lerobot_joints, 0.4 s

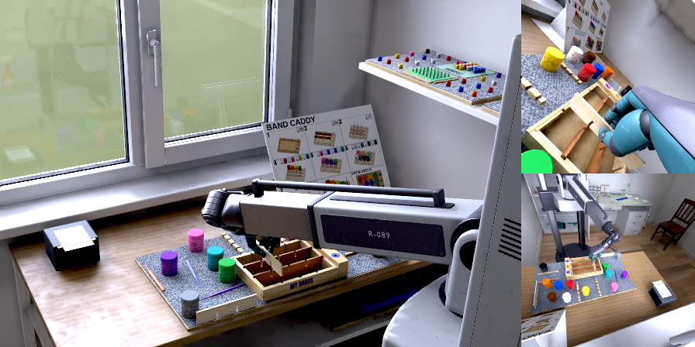R joints -7 75 171 -46 -91 108, 668 -74 91, -6 -19 -98, -9 -98 20, 0, tips 17 43 120, 23 59 122, 7 55 122, -8 29 64, -17 31 56. Torso joints 691. Base. Camera -386 1012 1000, 64 -65 -41, -70 -71 3
{"j1.pos": -6.8, "j2.pos": 75.3, "j3.pos": 170.8, "j4.pos": -46.4, "j5.pos": -90.7, "j6.pos": 107.6, "grip.pos": 0, "thumb_x.pos": 16.5, "thumb_y.pos": 43.2, "thumb_z.pos": 120.3, "index_x.pos": 23.1, "index_y.pos": 58.9, "index_z.pos": 122.1, "middle_x.pos": 7.2, "middle_y.pos": 55.4, "middle_z.pos": 122.0, "ring_x.pos": -8.1, "ring_y.pos": 28.8, "ring_z.pos": 64.0, "little_x.pos": -17.2, "little_y.pos": 31.3, "little_z.pos": 56.5, "t1.pos": 691.4, "forward.pos": 0.0, "left.pos": 0.0, "turn_left.pos": 0.0}

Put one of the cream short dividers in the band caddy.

{"j1.pos": -6.0, "j2.pos": 75.5, "j3.pos": 160.4, "j4.pos": -44.4, "j5.pos": -87.6, "j6.pos": 105.1, "grip.pos": 0, "thumb_x.pos": 14.6, "thumb_y.pos": 57.4, "thumb_z.pos": 114.2, "index_x.pos": 22.1, "index_y.pos": 51.4, "index_z.pos": 120.0, "middle_x.pos": 5.8, "middle_y.pos": 45.7, "middle_z.pos": 117.1, "ring_x.pos": -8.6, "ring_y.pos": 29.0, "ring_z.pos": 62.3, "little_x.pos": -16.5, "little_y.pos": 31.4, "little_z.pos": 57.3, "t1.pos": 691.4, "forward.pos": 0.1, "left.pos": 0.1, "turn_left.pos": 0.0}
